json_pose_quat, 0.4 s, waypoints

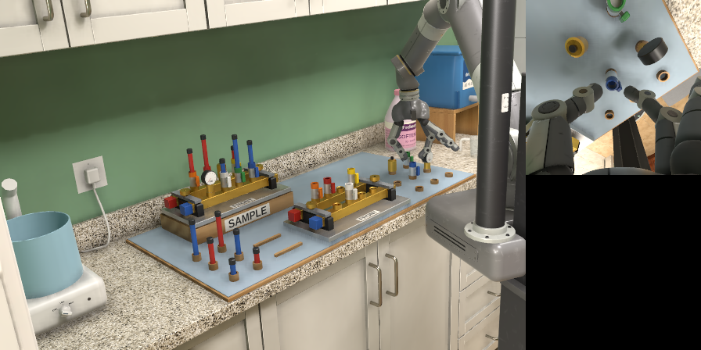R 631 -77 977, -2 -5 -100, -34 -94 5, 31, tips 0 -28 176, 30 119 162, 0 26 178, -30 124 157. Camera -887 789 1502, 92 -23 -31, -27 -96 -9
{"arm": {"position": [0.631, -0.077, 0.977], "rotation": [0.026, 0.984, -0.174, -0.006], "gripper": 0.031, "thumb": [0.000, -0.028, 0.176], "index": [0.030, 0.119, 0.162], "middle": [0.000, 0.026, 0.178], "ring": [-0.030, 0.124, 0.157]}}

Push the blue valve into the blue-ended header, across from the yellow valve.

{"arm": {"position": [0.630, -0.076, 0.952], "rotation": [0.026, 0.985, -0.173, -0.006], "thumb": [0.000, -0.029, 0.176], "index": [0.030, 0.124, 0.157]}}
